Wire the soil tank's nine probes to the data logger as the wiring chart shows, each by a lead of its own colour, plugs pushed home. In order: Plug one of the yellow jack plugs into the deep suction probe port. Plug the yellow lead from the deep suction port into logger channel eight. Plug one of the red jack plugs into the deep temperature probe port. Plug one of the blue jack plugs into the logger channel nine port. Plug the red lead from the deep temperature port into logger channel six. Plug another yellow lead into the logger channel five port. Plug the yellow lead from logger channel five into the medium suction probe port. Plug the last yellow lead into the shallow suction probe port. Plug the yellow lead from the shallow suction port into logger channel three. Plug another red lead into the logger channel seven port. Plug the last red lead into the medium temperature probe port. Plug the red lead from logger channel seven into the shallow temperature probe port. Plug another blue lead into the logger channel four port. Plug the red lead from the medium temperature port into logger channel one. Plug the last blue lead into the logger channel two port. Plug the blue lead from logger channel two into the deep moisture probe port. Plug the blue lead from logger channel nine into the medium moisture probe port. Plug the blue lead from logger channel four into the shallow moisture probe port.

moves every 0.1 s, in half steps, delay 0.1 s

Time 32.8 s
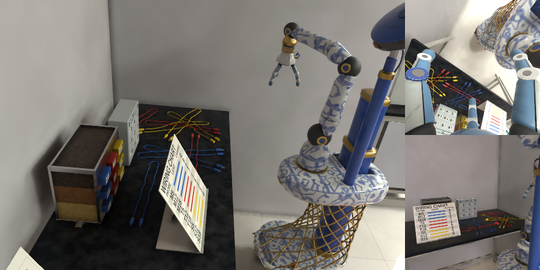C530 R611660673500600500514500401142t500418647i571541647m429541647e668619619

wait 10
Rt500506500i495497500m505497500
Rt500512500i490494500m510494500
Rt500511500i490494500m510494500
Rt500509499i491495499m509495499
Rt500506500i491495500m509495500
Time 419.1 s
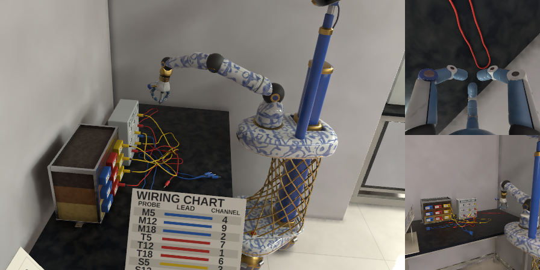C530 R453732729481598508487490599021t500481633i516509632m484509632e527644675

R500524500
R500508500
hold
hold
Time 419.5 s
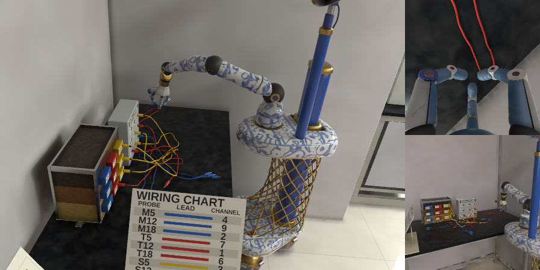C530 R452737729480598508487490599022t500481633i516509632m483509633e525647676

hold
hold
R500498500
hold
R500498502
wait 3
R490516502498506494500
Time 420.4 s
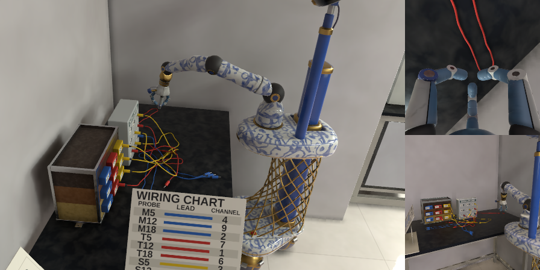C530 R452736730480598508487490599022t500481633i516509632m483509633e525647676

R480534506496510488500
R476546510496512486500
R480546508496510488500
R490540504496506494500
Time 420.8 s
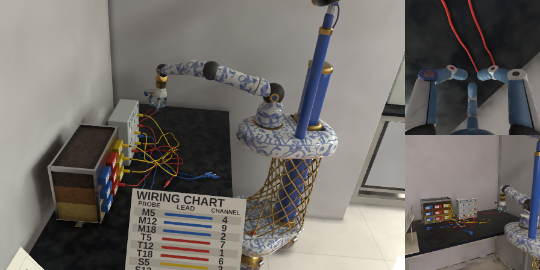C530 R449742731488599506492493599022t500481633i516510632m483509633e523659682

R496532500t500503500i498499501m503499500
R500518500t500505500i496498501m505498500
R500508500t500505500i496497500m505497500
Rt500504500i495497500m504497500
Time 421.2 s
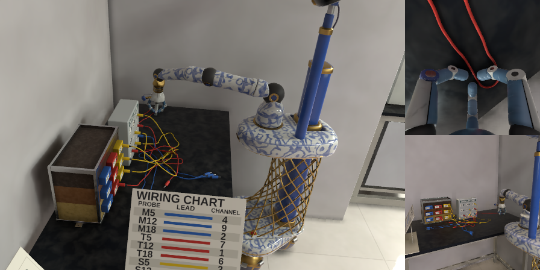C530 R448749731491599505495495600015t500485632i514508633m486508633e522667686

Rt500504500i495497499m504497500
Ri495497500m504497500
Rt500504501i495497500m504498500
Rt500504500i496497500m504498500
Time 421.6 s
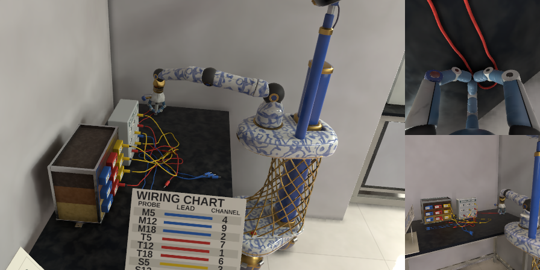C530 R448749731491599504495495600005t500489632i509505633m491505632e522667686

Rt500504500i495497499m504498500
Rt500505500i498499499m505497500
Rt500502498i496498497m503498497
R500502500t500505496i492495494m507496494
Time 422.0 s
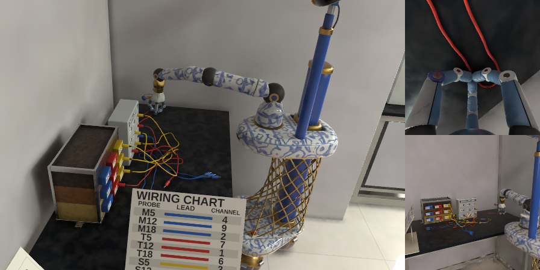C530 R448749731491599505495495600001t500492634i507504634m492504634e522667686

R508492500t500508494i488493491m511494491
R516478500i488493491
R518468498m511494492
R516472500
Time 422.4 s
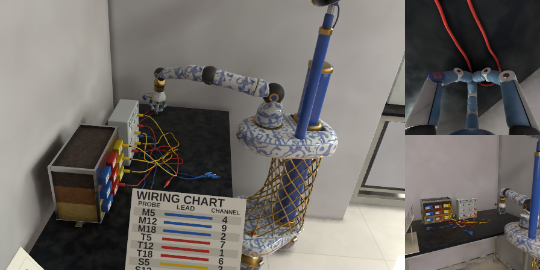C530 R450746731491599505495495600000t500492634i507504634m493504633e522661683

R510484500
hold
hold
hold
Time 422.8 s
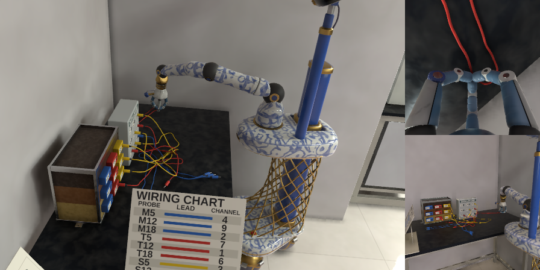C530 R452743731491599505495495600000t500492634i507504634m493504634e523659682

hold
R522498506500502498500e502488486
R546500512498504498500e504470480
R560498514498506498500
